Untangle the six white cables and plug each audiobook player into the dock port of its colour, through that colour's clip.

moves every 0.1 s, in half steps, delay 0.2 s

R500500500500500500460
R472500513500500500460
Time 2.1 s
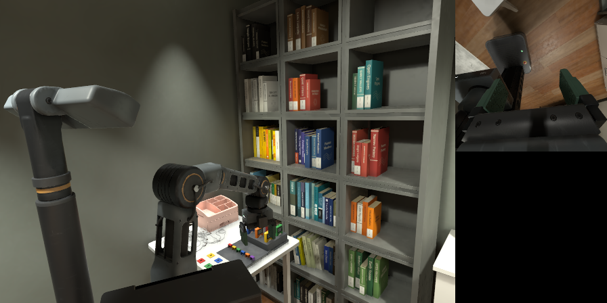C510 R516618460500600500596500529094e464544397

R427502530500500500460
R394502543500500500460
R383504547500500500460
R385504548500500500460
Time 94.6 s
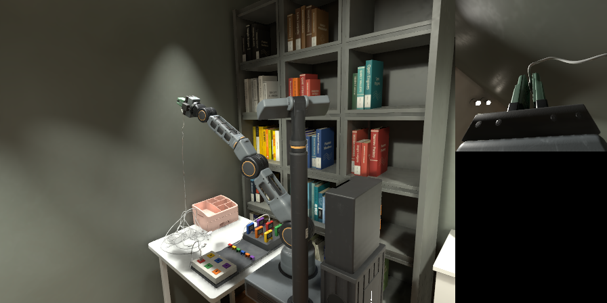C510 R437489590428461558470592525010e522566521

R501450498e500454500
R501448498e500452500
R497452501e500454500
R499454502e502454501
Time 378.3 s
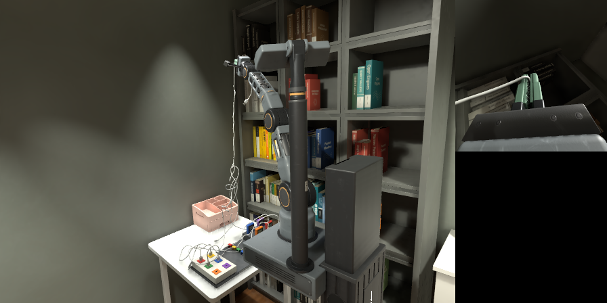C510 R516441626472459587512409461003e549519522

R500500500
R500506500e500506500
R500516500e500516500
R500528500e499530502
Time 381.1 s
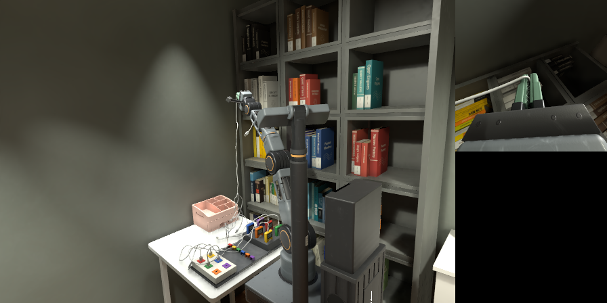C510 R516486626472459587512409461003e549564523

R472502480496492500500
R443502462490486498500
R426500450489484495500
R427502453489482495500
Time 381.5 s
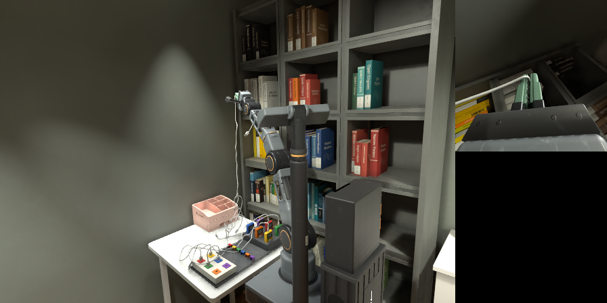C510 R512486623469460587514408463003e549563521

R428502456493482497500
R426502455495482497500
R425502458496482498500
R425500458498480499500
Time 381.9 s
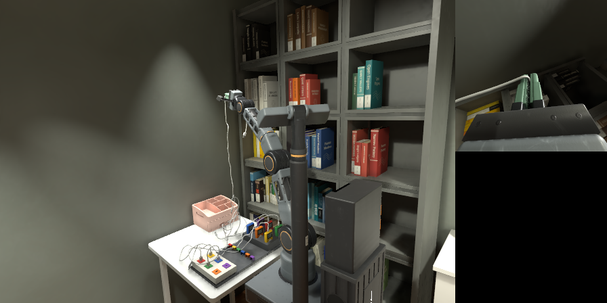C510 R497487613458467585515406470003e546562517

R424500460502480501500
R423500462505482503500
R422506464504482502500
R423512466502482501500
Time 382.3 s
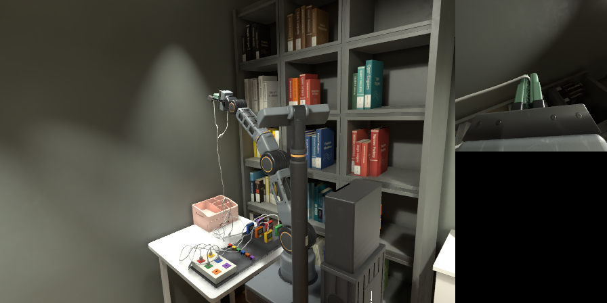C510 R482487605447467578519405473003e543562516

R424518469498484499500
R425524472496484498500
R427532473494484495500
R429540473491486491500
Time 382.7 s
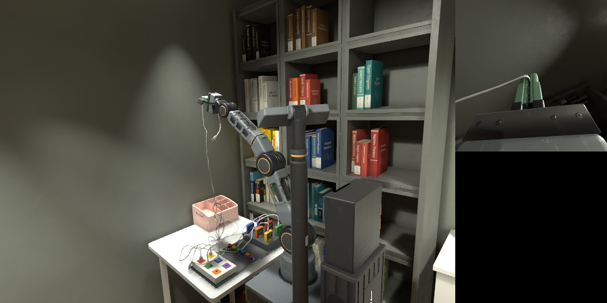C510 R466489598438467571522406475003e539563515

R430544474488486488500
R431546477488486488500
R432550480490488489500
R434552480492490490500
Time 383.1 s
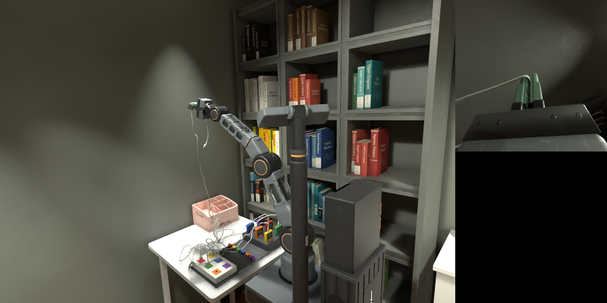C510 R451498592429476566518403484003e534564515

R436554481492490490500
R438554487492488490500
R439556489492490490500
R441558490492492490500
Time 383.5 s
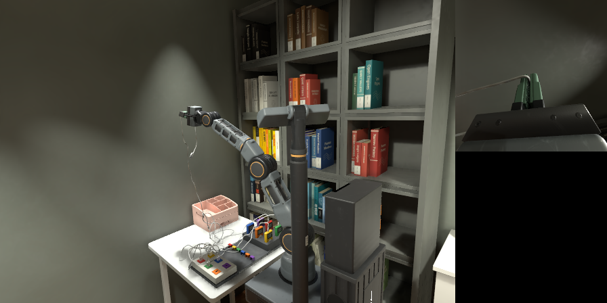C510 R437509588423486562511401491003e530566515

R448554493492494490500
R460546497493494490500
R474530499
R487514499
